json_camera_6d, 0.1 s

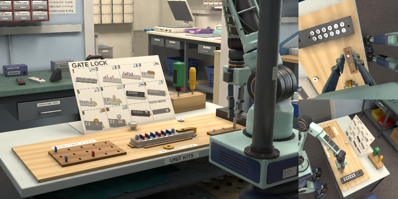R 328 54 1661, 0 97 23, 50 20 -84, 30. Base. Camera 1395, 0 -97 -23
{"arm": {"position": [0.328, 0.054, 1.661], "rotation": [0.864, -0.116, 0.491, 0.504, 0.197, -0.841], "gripper": 0.030}, "base": [0.000, 0.000, 0.000]}

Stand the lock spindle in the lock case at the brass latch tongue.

{"arm": {"position": [0.329, 0.067, 1.664], "rotation": [0.864, -0.116, 0.491, 0.504, 0.199, -0.840], "gripper": 0.030}, "base": [0.000, 0.000, 0.000]}
